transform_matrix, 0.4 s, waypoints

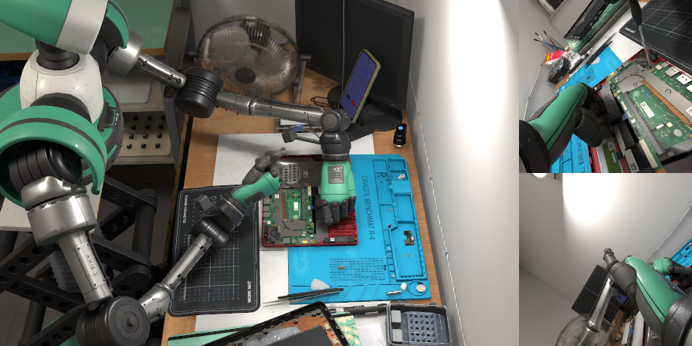R 422 16 216, 14 92 37, 96 -21 17, 0, tips 54 100 77, 23 46 56, 5 45 53, -13 42 46, -29 40 43. L 555 -10 10, 0 1 -100, 6 100 1, 1, tips 18 -35 106, 18 -59 108, 7 -43 74, -10 -40 65, -21 -39 59. Base. Camera 439 -1183 1246, -2 73 -68, 100 -3 -6
right matrix: -0.231 0.963 0.136 0.422 -0.336 -0.210 0.918 0.016 0.913 0.167 0.372 0.216; gripper: 0.000; thumb: 0.054 0.100 0.077; index: 0.023 0.046 0.056; middle: 0.005 0.045 0.053; ring: -0.013 0.042 0.046; little: -0.029 0.040 0.043
left matrix: -0.998 0.059 -0.004 0.555 0.059 0.998 0.012 -0.010 0.004 0.012 -1.000 0.010; gripper: 0.001; thumb: 0.018 -0.035 0.106; index: 0.018 -0.059 0.108; middle: 0.007 -0.043 0.074; ring: -0.010 -0.040 0.065; little: -0.021 -0.039 0.059
base: 0.000 0.000 0.000

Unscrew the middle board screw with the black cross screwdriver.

right matrix: -0.111 0.979 -0.171 0.409 -0.392 0.115 0.913 0.011 0.913 0.168 0.371 0.214; thumb: 0.055 0.100 0.077; index: 0.024 0.048 0.055; middle: 0.005 0.047 0.052; ring: -0.013 0.044 0.045; little: -0.030 0.042 0.042
left matrix: -0.998 0.058 -0.008 0.554 0.057 0.998 0.020 -0.009 0.009 0.020 -1.000 0.004; gripper: 0.003; index: 0.017 -0.063 0.111; middle: 0.006 -0.044 0.075; ring: -0.010 -0.040 0.066; little: -0.021 -0.038 0.059
